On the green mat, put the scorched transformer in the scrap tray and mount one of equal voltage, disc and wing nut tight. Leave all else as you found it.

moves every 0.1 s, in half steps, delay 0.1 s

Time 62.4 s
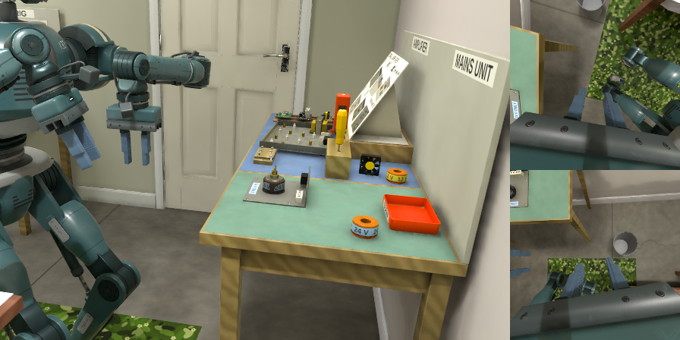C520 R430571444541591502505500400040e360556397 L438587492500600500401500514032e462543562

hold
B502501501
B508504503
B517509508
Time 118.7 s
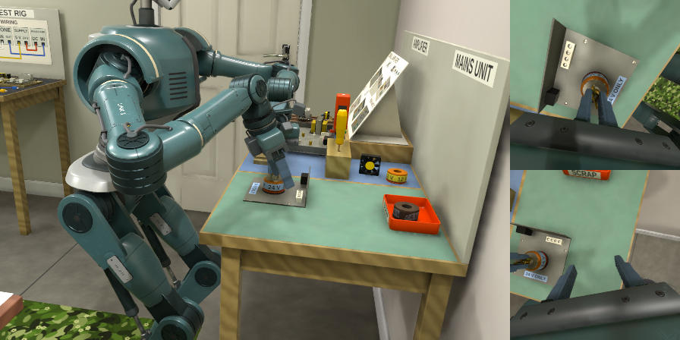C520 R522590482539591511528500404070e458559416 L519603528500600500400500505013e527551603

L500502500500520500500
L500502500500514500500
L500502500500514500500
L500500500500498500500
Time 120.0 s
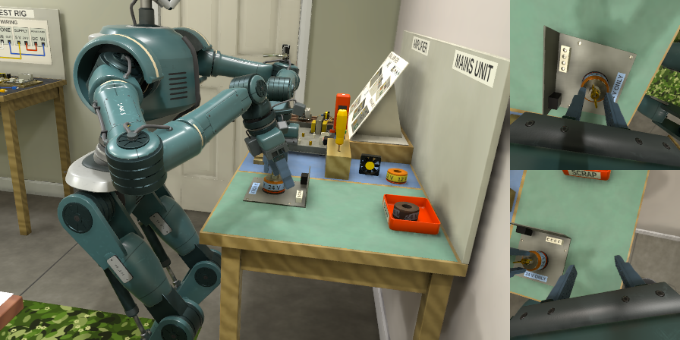C520 R522590482539591511528500404070e458559416 L519602528500600500401500515034e527550603

L502464502500500500536
L509446517498500494500
L516438539495500488500
L528452566493500482500
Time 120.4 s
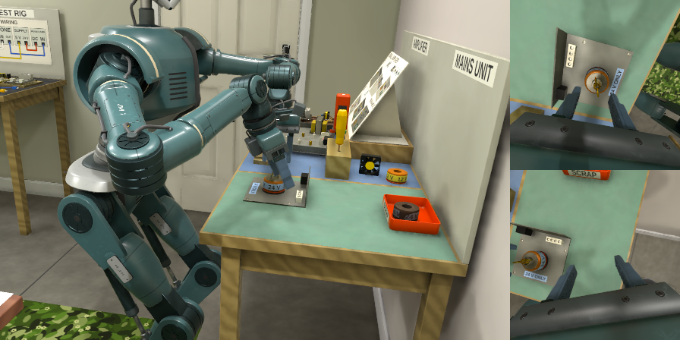C520 R522590482539591512528500404070e458559416 L520593531503600498401503515056e527546605

L537474588493500476500
L542486598492500472500
L542486598490500473500
L540486594490500475500
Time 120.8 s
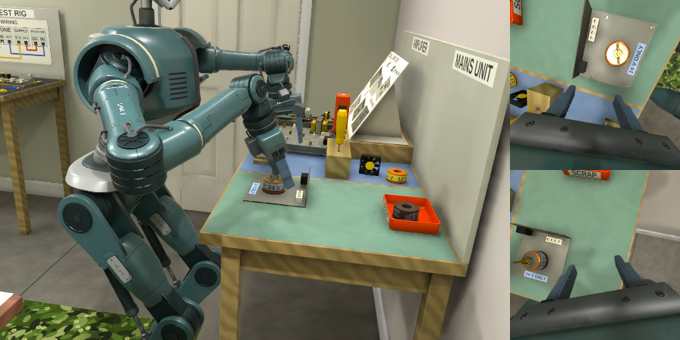C520 R522590482539591512528500404070e458559416 L528588549521598492403521514070e523542625

L537488586493500476500
L528490564495500482500
L519494543497500488500
L509498519
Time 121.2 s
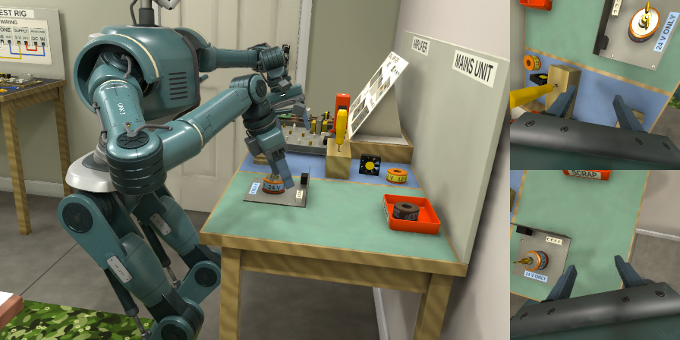C520 R522590482539591512528500404070e458559416 L535585565535593487408537513070e511542646

L502500506500500498500
hold
hold
hold
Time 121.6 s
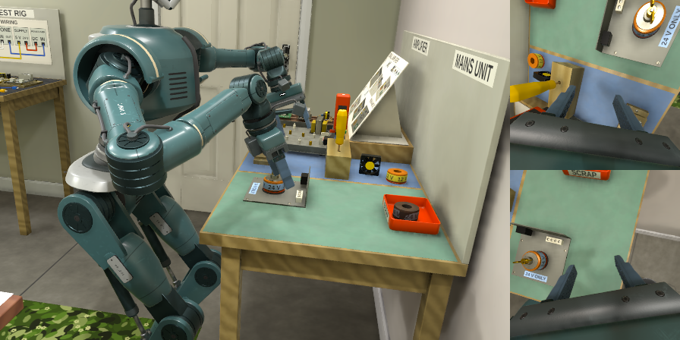C520 R522590482539591511528500404070e458559416 L536585567537592487409539512070e509542649

hold
hold
hold
hold
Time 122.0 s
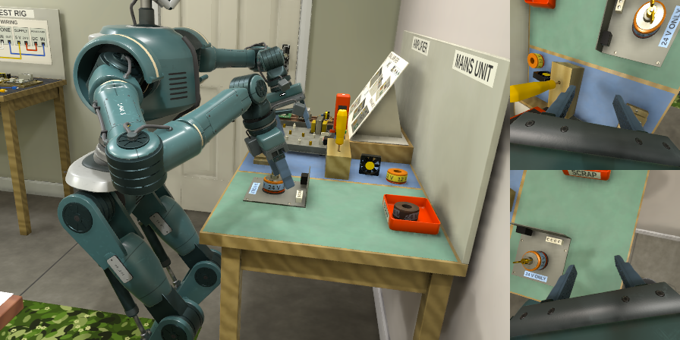C520 R522590482539591511528500404070e458559416 L536585567537592487409538512070e509542649

hold
hold
hold
hold
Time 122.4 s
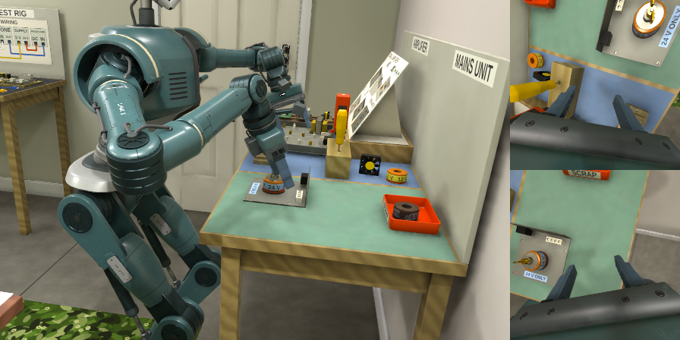C520 R522590482539591511528500404070e458559416 L536585567537592487409538512070e509542649

done
